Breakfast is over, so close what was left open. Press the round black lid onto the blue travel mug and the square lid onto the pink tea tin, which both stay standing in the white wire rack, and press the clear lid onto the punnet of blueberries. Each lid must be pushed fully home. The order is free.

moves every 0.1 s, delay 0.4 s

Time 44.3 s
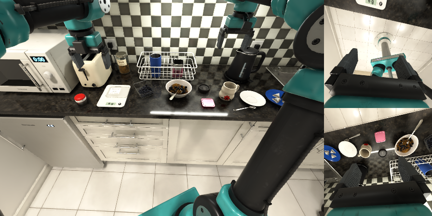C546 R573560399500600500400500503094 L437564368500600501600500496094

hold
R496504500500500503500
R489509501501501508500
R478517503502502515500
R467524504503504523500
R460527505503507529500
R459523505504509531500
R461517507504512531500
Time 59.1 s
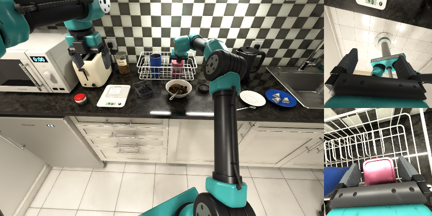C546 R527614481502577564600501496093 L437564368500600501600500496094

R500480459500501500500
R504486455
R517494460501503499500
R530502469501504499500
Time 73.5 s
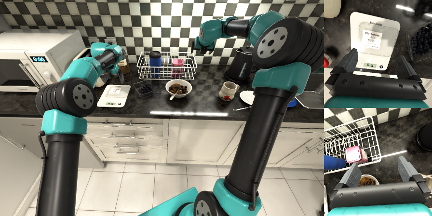C546 R557587454507573568599501488094 L427620426501598520600500496094

L501506502
L501513505
L502523510
L502530513
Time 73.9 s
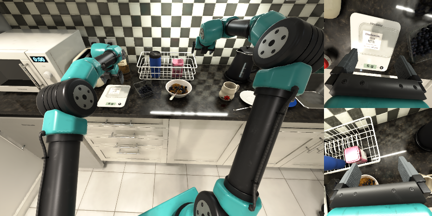C546 R557587454508573568599500488094 L427621426501598520600500496094

L503534514
L502531512501501500500
L502526508
L501518504
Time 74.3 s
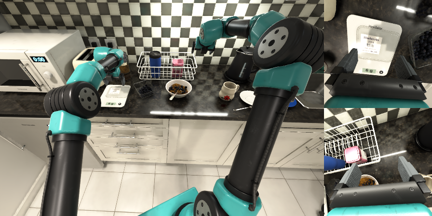C546 R557587454508573568599500488094 L428628429501598520600500496094

L500511502
L497507499
L487506491
L475505482
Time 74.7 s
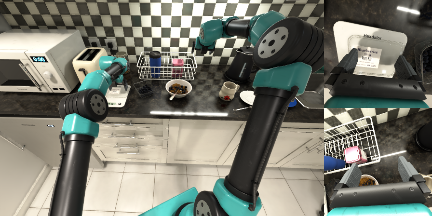C546 R557587454508573568599500488094 L428640433501598521600500495094

L470506474
R500500500 L474506469
L480505465499499500500
L486505462
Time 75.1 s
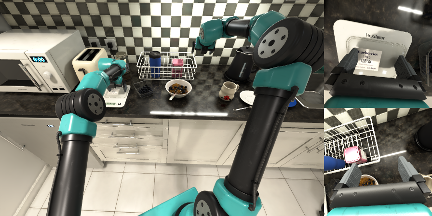C546 R557587454508573568599500488094 L425642431501598521600500495094

L491505458
L495505460
L498505473
hold
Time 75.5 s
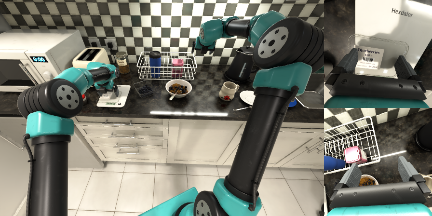C546 R557587454508573568599500489094 L415642418501598521600500496094

hold
hold
hold
hold
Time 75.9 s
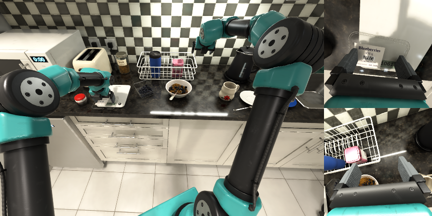C546 R557587454508573568599500488094 L413642405501598521600500496094

L501499499500500500486
L501493499
L501485499502497498500
L502480499506493495500
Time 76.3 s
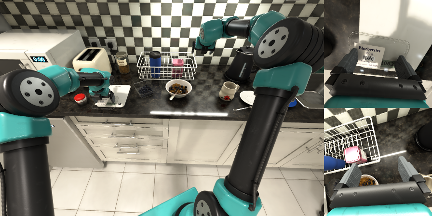C546 R557587454508573568599500488094 L413642405501598521600500496094

L503483497510488491500
L504488496514483487500
L504492495515480484500
L504493494516479482500
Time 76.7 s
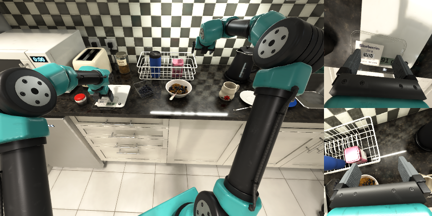C546 R557587454508573568599500488094 L414638405502597523600498500080

L502493493516479481500
L501493492514479481500
L500494492513479481500
L499494491514479480500
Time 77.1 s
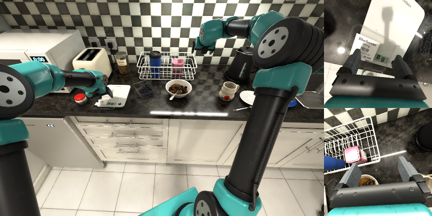C546 R557587454508573568599500488094 L415633403513589545594475523080

L498494489514479480500
L498495488513480480500
L498496486514480479500
L497496486514481479500
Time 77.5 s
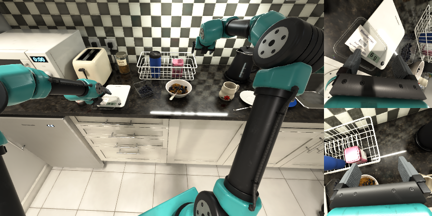C546 R557587454508573568599500489094 L416630400518571568571443541080

L496498485513483479500
L496499485512484481500
L497499488509487486500
L499499493506492491500
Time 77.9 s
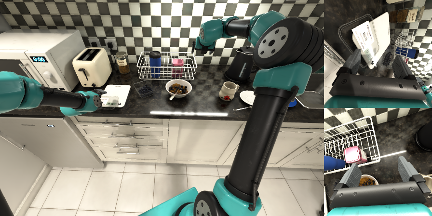C546 R557587454508573568599500489094 L414628394513550586535417543080

L499500497
hold
L500500500500500500500
hold
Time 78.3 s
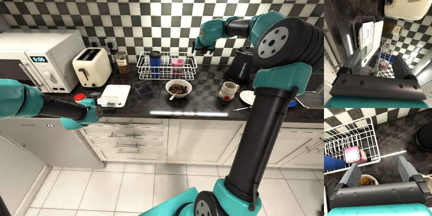C546 R557587454508573568599500488094 L413627388505534594504406533080

hold
hold
L500506502
L500512503
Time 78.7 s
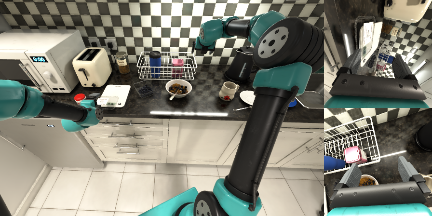C546 R557587454508573568599500488094 L413627387504532595501405532080

L501516506
L501516508
L501512512
L500505513
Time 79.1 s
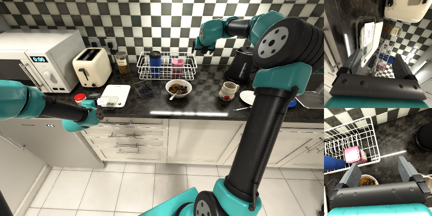C546 R557587454508573568599500488094 L413629388504532595501405532080

L501502512
L501501508
L500500504
L500500501
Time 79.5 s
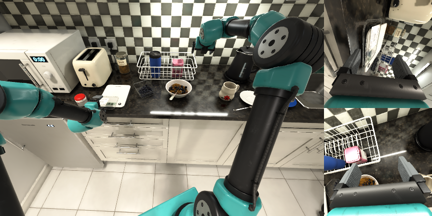C546 R557587454508573568599500488094 L413635392504532595502405532080

hold
hold
hold
L500500500500500500497
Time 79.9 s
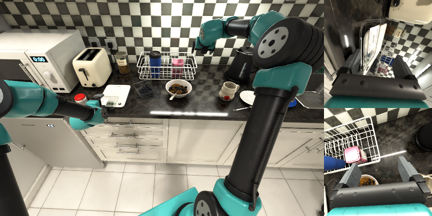C546 R557587454508573568599500488094 L413635395504532595502405532080

hold
hold
L500500500500500500497
hold
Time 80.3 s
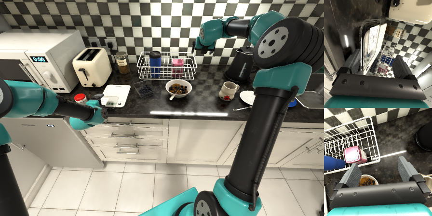C546 R557587454508573568599500488094 L413635395504532595502405532080

L500500500500500500497
hold
L500500500500500500497
hold
